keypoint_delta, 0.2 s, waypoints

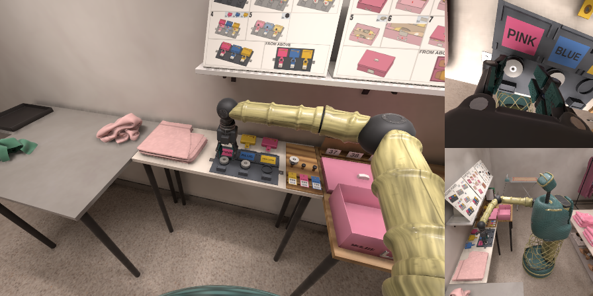R 22 578 642, 0 100 0, 97 0 -24, 55. Base. Camera 634, 0 65 76, 100 0 0

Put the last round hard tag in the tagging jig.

R542491500500501500500500500 B500500500
